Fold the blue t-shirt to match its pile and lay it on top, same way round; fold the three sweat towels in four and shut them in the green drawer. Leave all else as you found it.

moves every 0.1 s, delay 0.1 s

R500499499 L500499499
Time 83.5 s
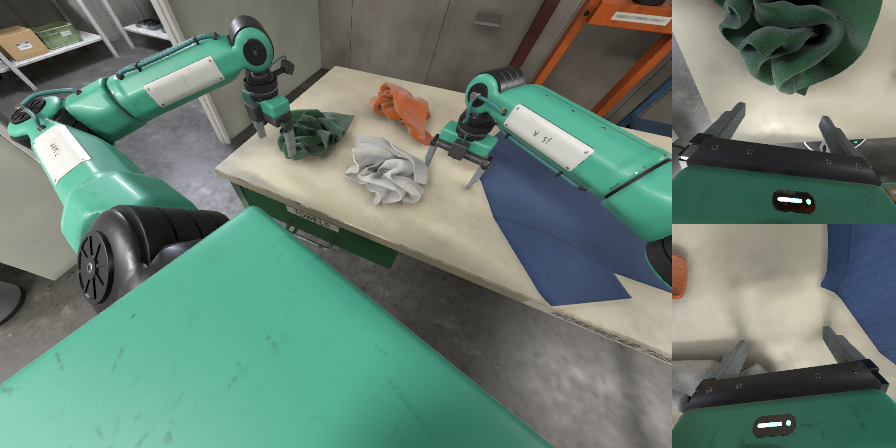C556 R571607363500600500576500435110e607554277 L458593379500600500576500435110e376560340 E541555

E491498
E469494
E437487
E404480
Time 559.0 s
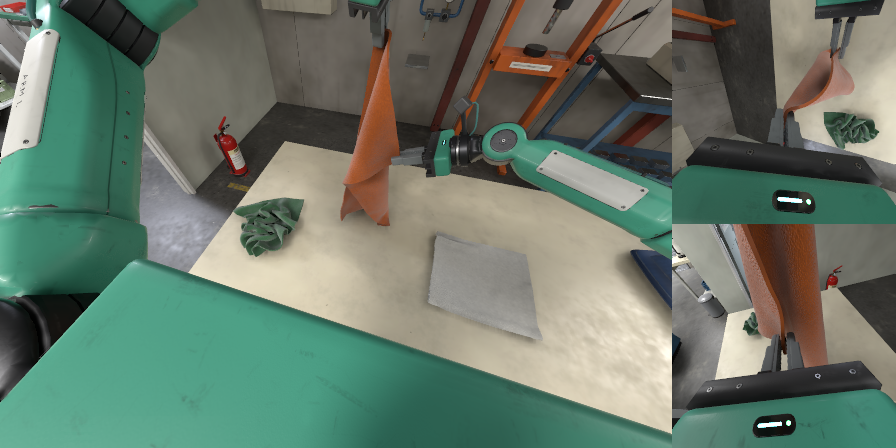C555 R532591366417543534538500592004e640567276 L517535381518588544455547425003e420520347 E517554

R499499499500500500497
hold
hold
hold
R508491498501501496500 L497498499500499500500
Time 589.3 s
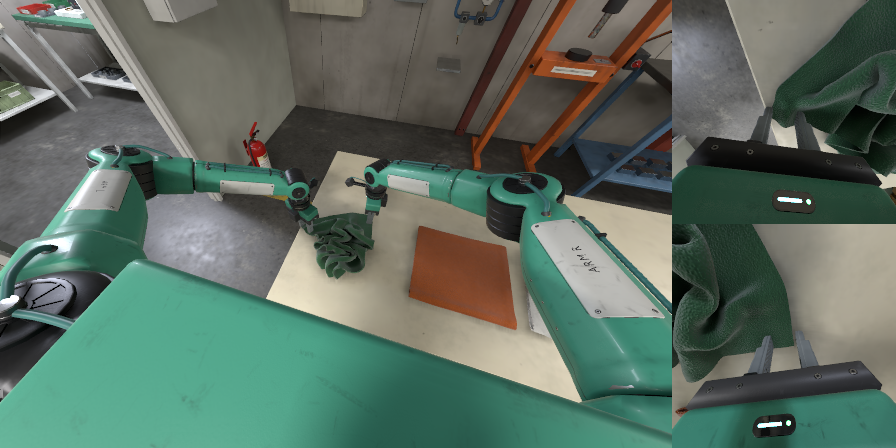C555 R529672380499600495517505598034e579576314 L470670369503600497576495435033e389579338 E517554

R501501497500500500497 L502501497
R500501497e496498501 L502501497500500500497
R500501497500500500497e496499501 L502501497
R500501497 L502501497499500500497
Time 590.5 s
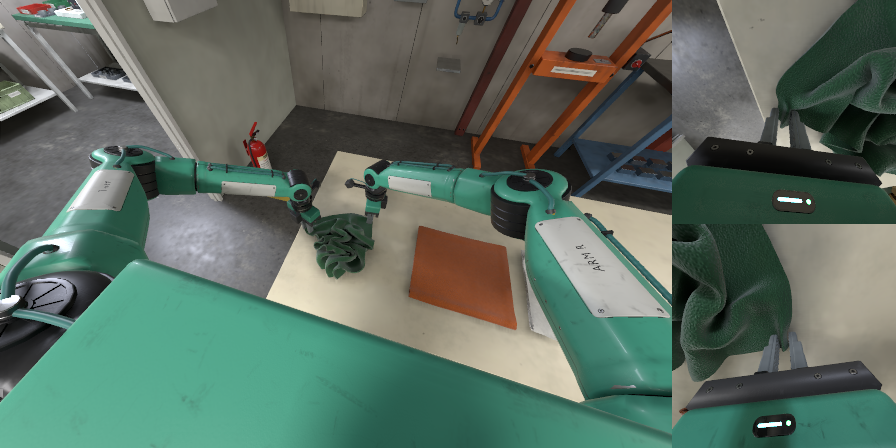C555 R529672378499600495518505598015e581574314 L472670368504600497576495435016e390579338 E517554

R500501497500500500497 L502501497
R500501497 L502501497500500500497
R500501497500500500497 L502501497
L502501497500500500497
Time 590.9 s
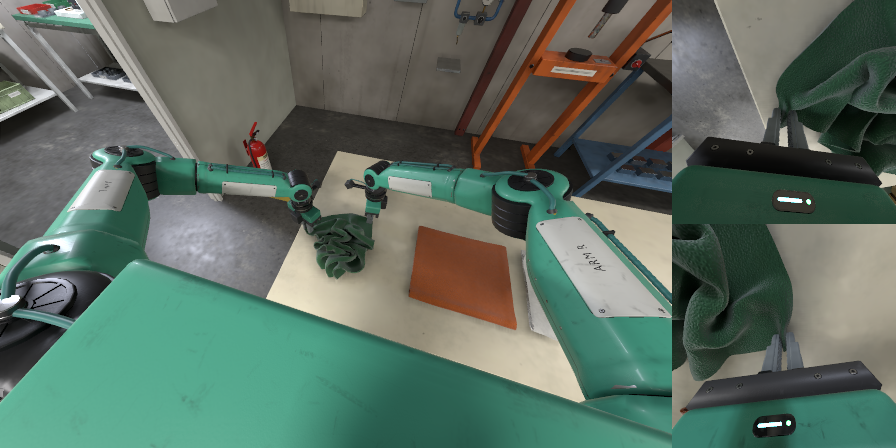C555 R529672377499600495517505598008e581574314 L472670367504600497576495435011e390580338 E517554

R501501497
L501502498499500500497
hold
R501501499500500500508 L500501499500500500500
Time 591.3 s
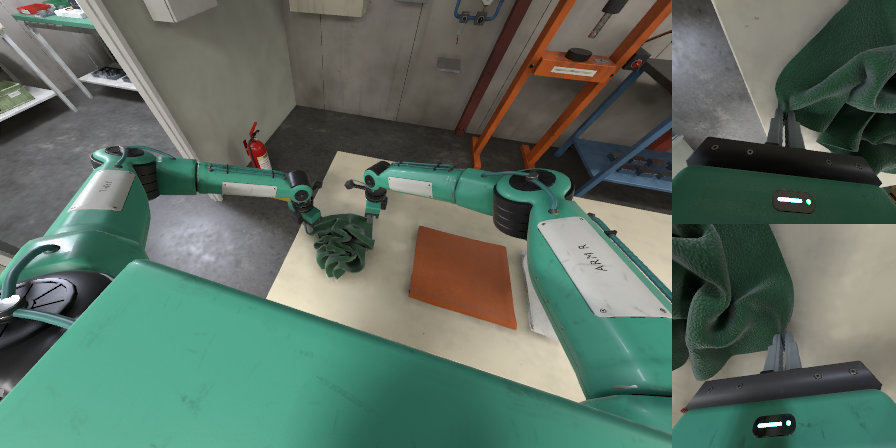C555 R529672376499600495517505598005e581574314 L473670367504600497576495435005e390580338 E517554

hold
hold
L501502499500500500508
hold
hold
R500501498500500500504 L500501499500500500504
hold
R501501499
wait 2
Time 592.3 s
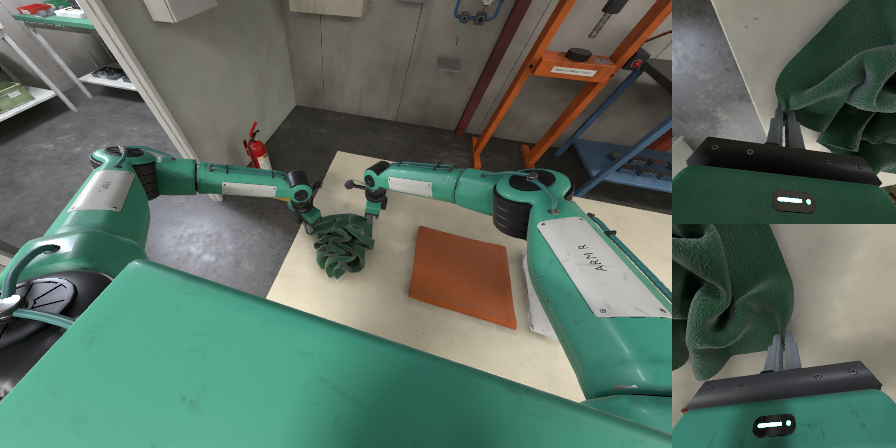C555 R529672376499600495517505598004e581574314 L473670367504600497576495435005e390580338 E517554

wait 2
R502487497502498499492 L501489499501504502492
R503473496503497499500 L502476500502507503500
R503465496503496500500 L503469500502508502500e501484505
R503464495503496500500e513474499 L503468499502508502500
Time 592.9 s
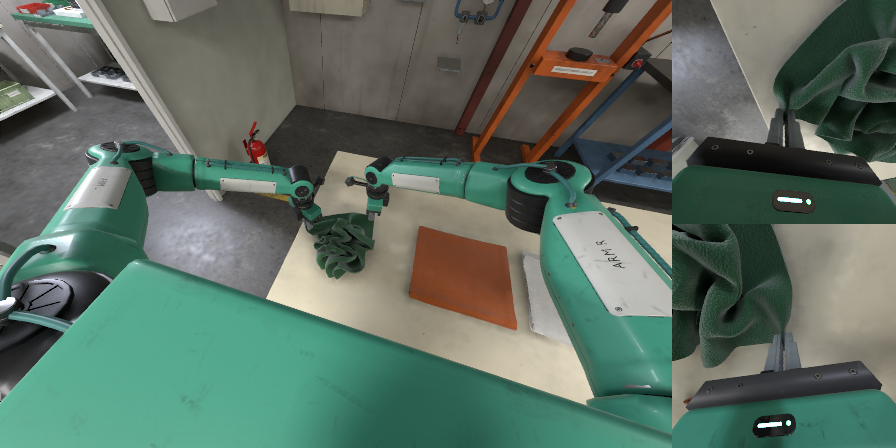C555 R529663375500600498513502599004e587566314 L473662367501600499570498429004e389575339 E517554

R504465494503498500500e512475499 L503468500502509501500
R505467493502500500500e513477497 L503468501502510501500
R506468492502501499500e513478497 L503467502502511500500
R507467492502500499500e512478496 L504467502502511500500e500493501
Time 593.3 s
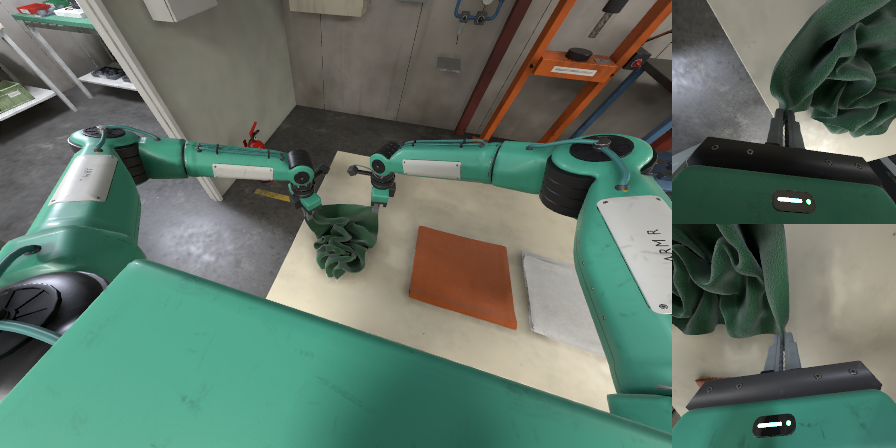C555 R531650373500600502512498599004e592557313 L474650367500600502560501420004e389570340 E517554

R507467492502500499500e512478495 L505467502503511500500e499486502
R506467492502501500500e510479495 L505468501503511500500
R506466492502501500500 L504466502503510500500
R507468492502500499500 L504467501502510500500
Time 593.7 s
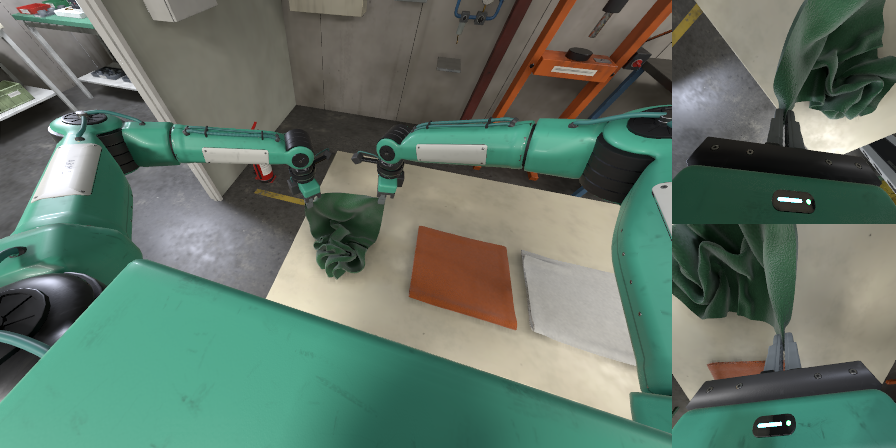C555 R534635370501600505513495599004e597546310 L476636369501600506547504412004e388563340 E517554

R507467492503500499500 L504466502502511500500
R507467493503501499500 L504468502502511500500
R506467493502501499500e507479492 L505467502503510500500
R506467493502501500500e506479492 L505467502503509500500
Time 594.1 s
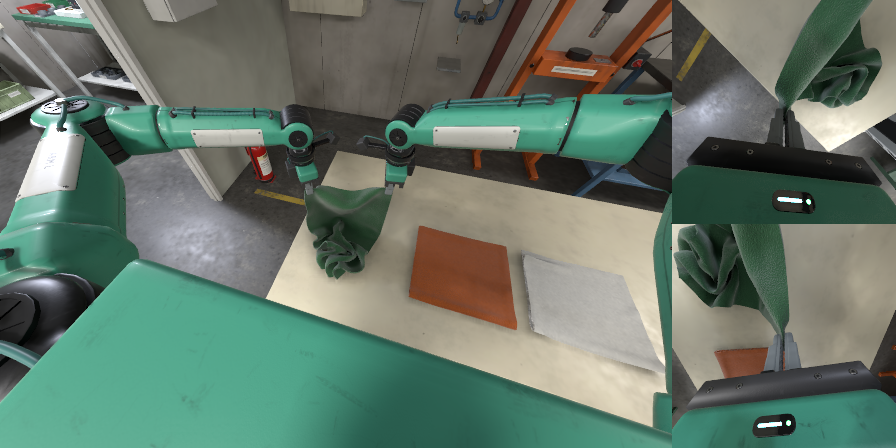C555 R537621367503600509514491599004e603537307 L477621370503600508532507406004e387558340 E517554

R506466495503501500500 L505466504504509500500
R506467496504502499500 L506466504504508500500
R507466497504502499500 L506467504504508501500
R506467497504502499500e505482491 L506467505504508501500e506484502
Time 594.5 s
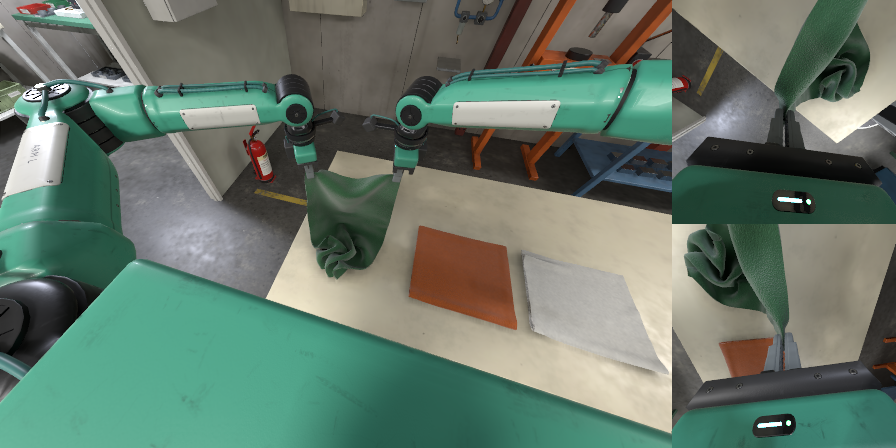C555 R539606366504599513516486598004e606527302 L479606372504599514520513403004e387552340 E517554

R506467497504502499500e504481490 L506466505504507501500
R506466497504502499500e504482490 L506466504505507500500
R506466497504502499500e505484490 L506467503505508500500
R507466497504502499500e505484489 L506466504504508501500
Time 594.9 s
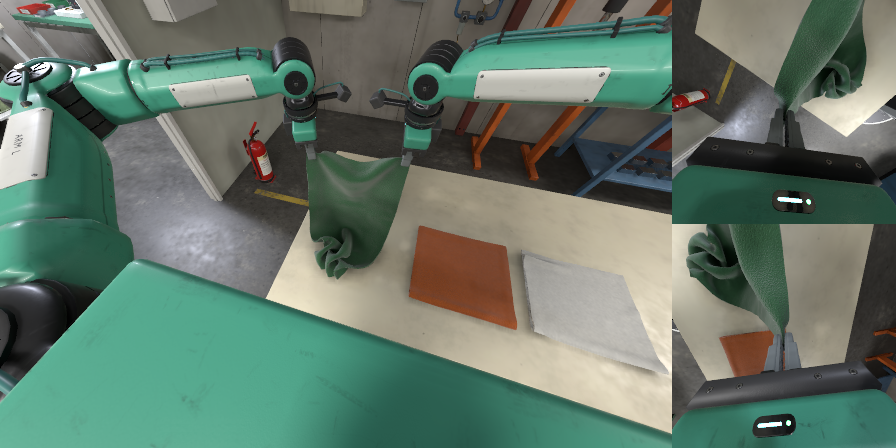C555 R541592365506598519519480596004e609519297 L481592374505598519508519402004e389545340 E517554

R507467497504502499500e504485489 L506466505504508501500
R506467497504502499500e503485489 L506466504505508500500
R506466496504502499500e503485489 L506466504505507500500
R506466496504502499500e503486489 L505466504504507501500
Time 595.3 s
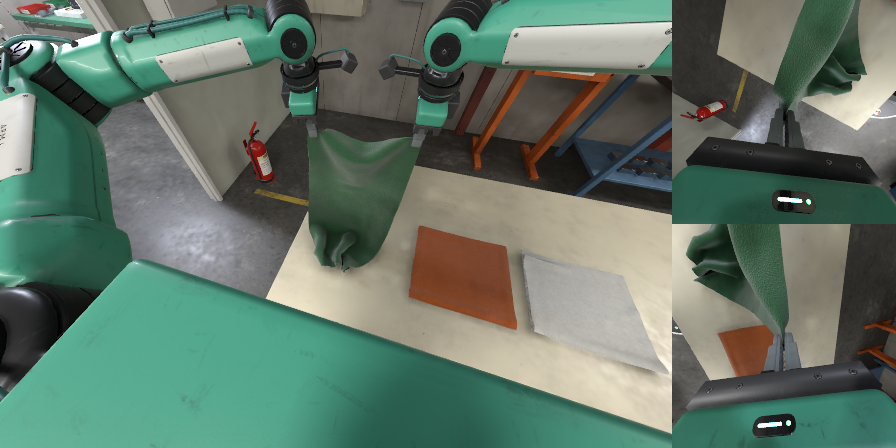C555 R544577364508597524521475594004e611511292 L484577377507597525497525403004e390539341 E517554

R506466499504502500500e502487490 L506466505504507501500
R507466501504501499500e501488491 L506466506505506500500
R507467502505501499500e500489492 L506467506505505500500
R506467504505501499500e499489493 L506467507506504500500
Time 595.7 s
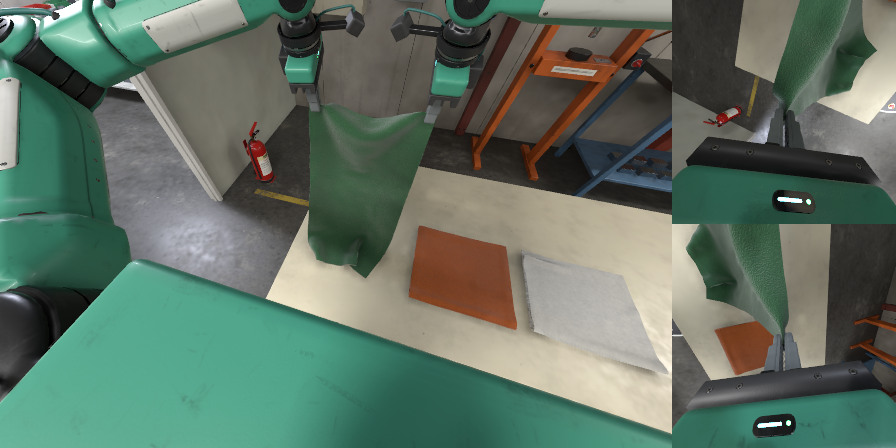C555 R547563365509595530523469592004e612504287 L486563380509595530487531406004e393533341 E517554

R506467504505501499500e497489494 L506467508506504500500
R506467504505502499500e497490494 L506467508505504500500
R506466504506502499500e497491494 L506466508505503500500
R506467504505501499500e497491494 L506467508506503500500
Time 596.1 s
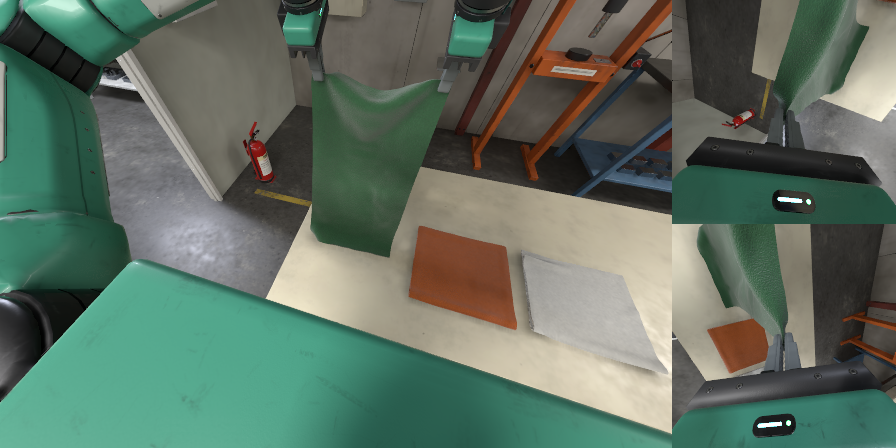C555 R549548367511592536525462589004e611499283 L489548384511592536482538409004e396527341 E517554

R506467504505501499500e496491495 L506467507506504500500
R506467504505501499500e495491495 L506466507506504500500
R506466504506501499500e495491495 L506466508506504500500
R506469504505501499500e495492496 L506469507505504500500
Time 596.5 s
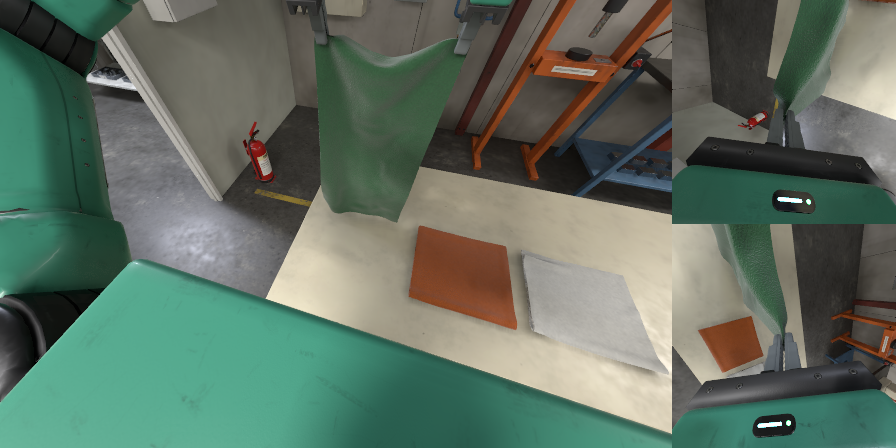C555 R551534370513589543525455586004e610494280 L491534388513589543477545414004e400521341 E517554

R504481502503501499500 L503481503503502500500
R501493500 L501493500
hold
hold
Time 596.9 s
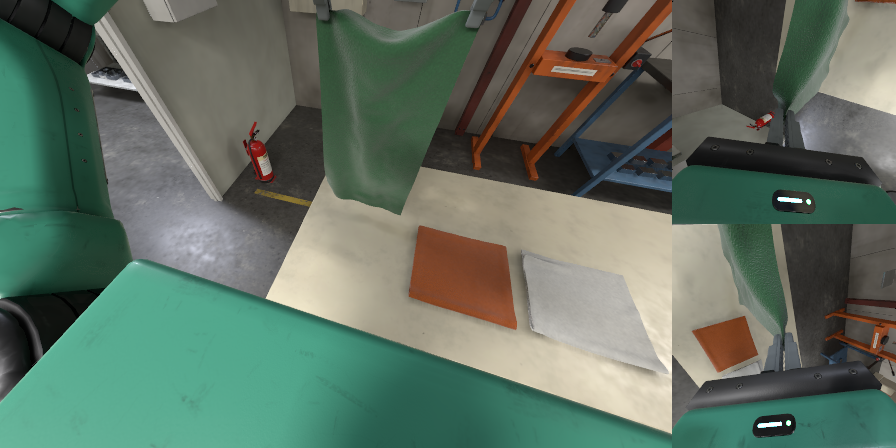C555 R553527371514588546526452584004e608491279 L492527389514588546475548416004e403518341 E517554

hold
hold
R500499497
hold
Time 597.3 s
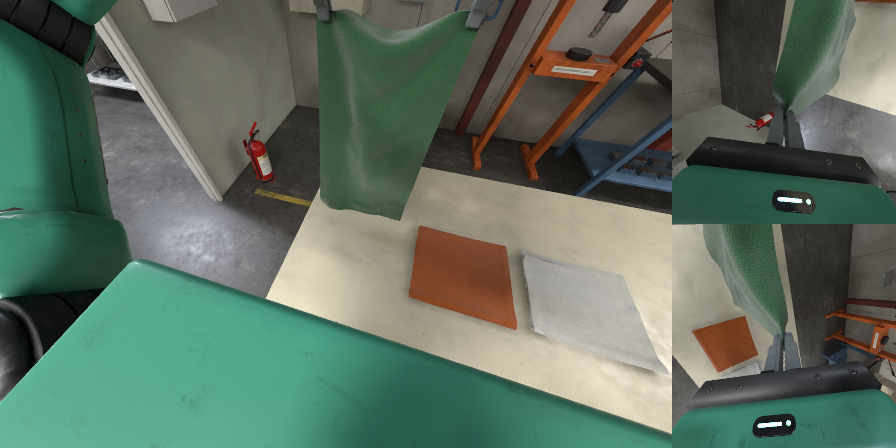C555 R553527371514588546526452584004e608491278 L492527389514588546475548416004e403518340 E517554

R501500498 L500499498
hold
hold
hold
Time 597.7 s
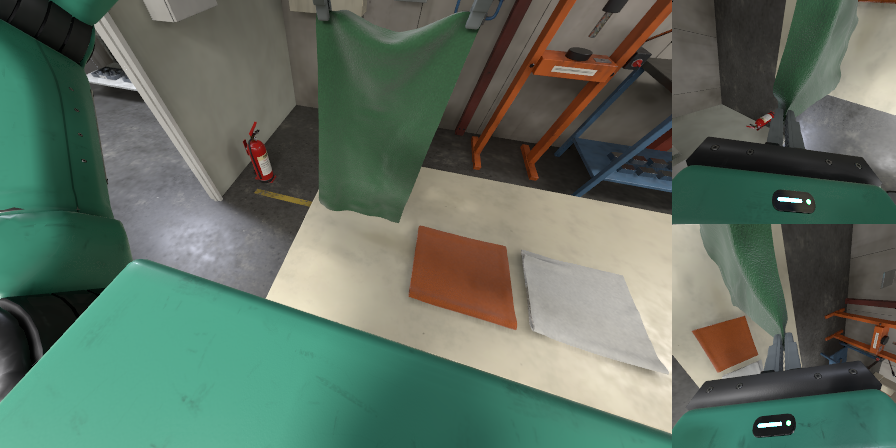C555 R553527371514588546525452584004e609491278 L492527389514588546475548416004e403518340 E517554

hold
hold
hold
hold
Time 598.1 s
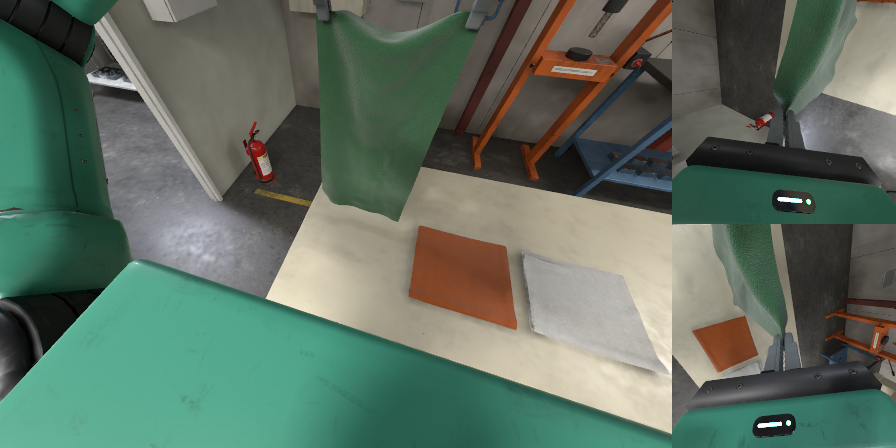C555 R553527371514588546526452584004e609491278 L492527389514588546475548416004e403518340 E517554

hold
hold
hold
hold
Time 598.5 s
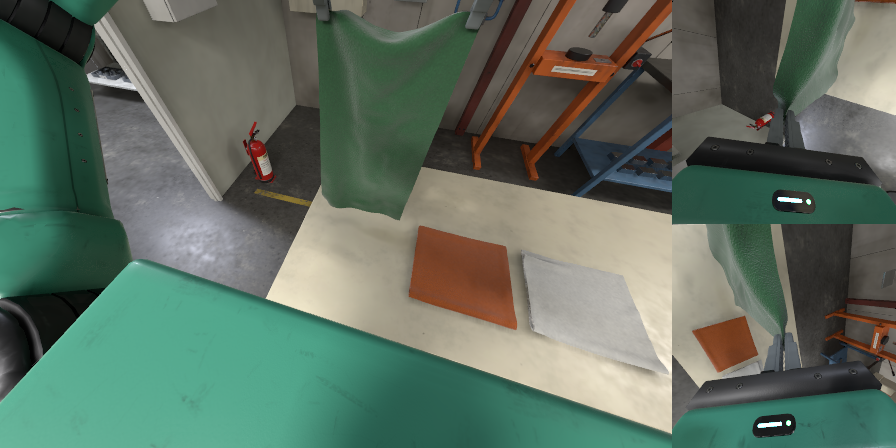C555 R553527371514588546526452584004e609491278 L492527389514588546475548416004e403518340 E517554

hold
hold
hold
hold
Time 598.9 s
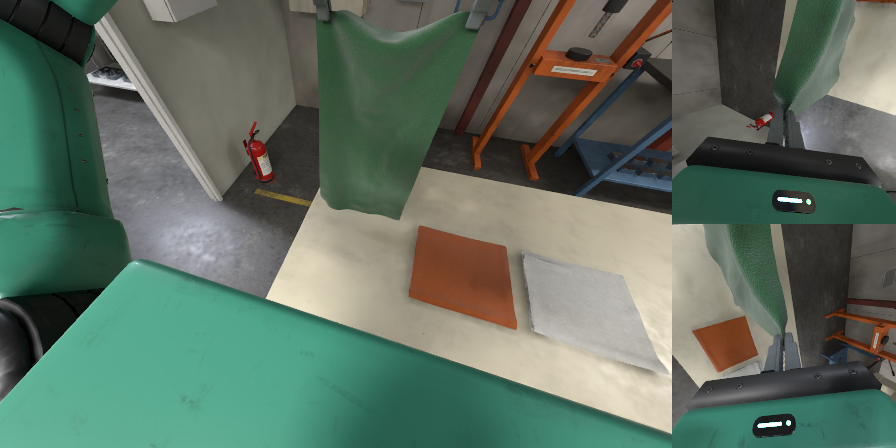C555 R553527371514588546526452584004e609491278 L492527389514588546475548416004e403518340 E517554

hold
hold
hold
hold
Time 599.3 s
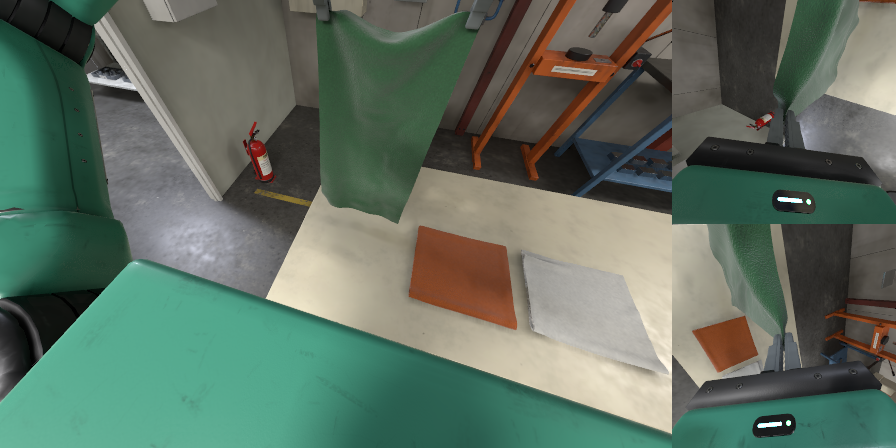C555 R553527371514588546526452584004e609491278 L492527389514588546475548416004e403518340 E517554

hold
hold
hold
hold
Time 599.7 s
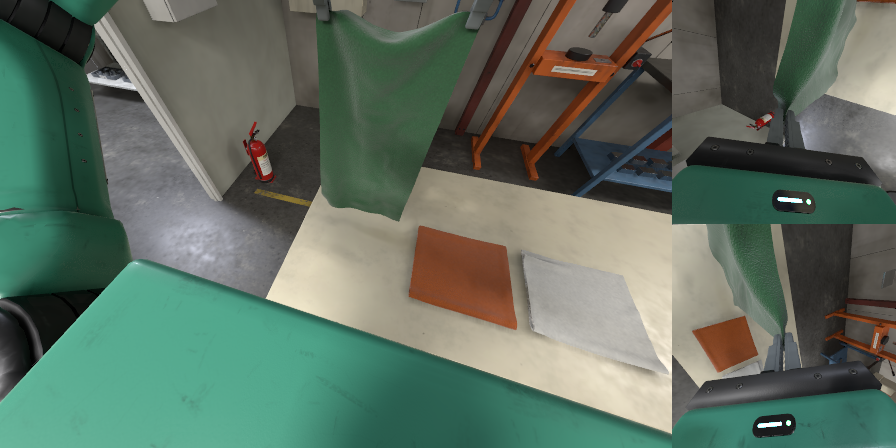C555 R553527371514588546526452584004e609491278 L492527389514588546475548416004e403518340 E517554

hold
hold
hold
hold
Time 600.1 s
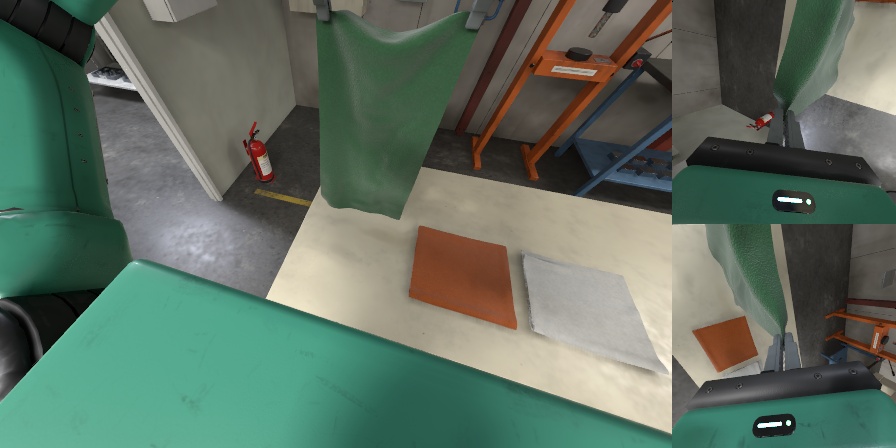C555 R553527371514588546526452584004e609491278 L492527389514588546475548416004e403518340 E517554

hold
R500501498 L500501498
R502511496499500501500 L498511497499500501500
R503522493498500501500 L496522495498500501500
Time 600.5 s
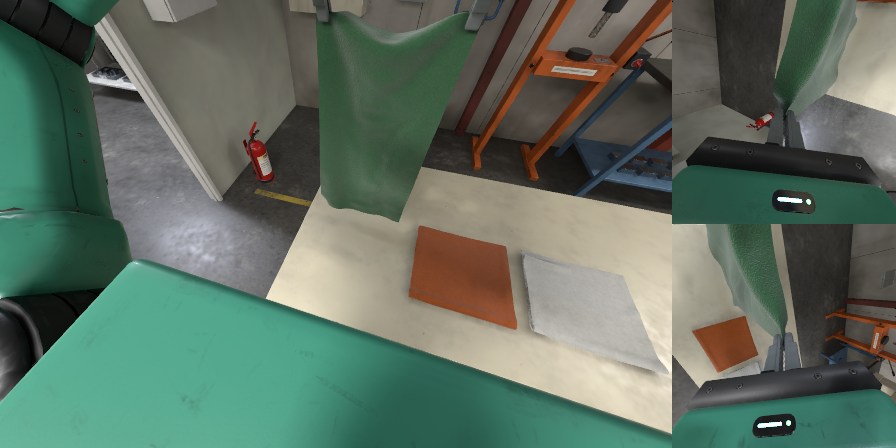C555 R553528371514588545526452584004e609492278 L492528389514588546475548416004e403518340 E517554

R502527490497500501500 L495527492497501501500
R499527487497500501500e507508502 L494527488496501501500
R496525483496500501500e506506501 L494524483496500502500
R495523480495500502500e506507502 L494523480495500502500
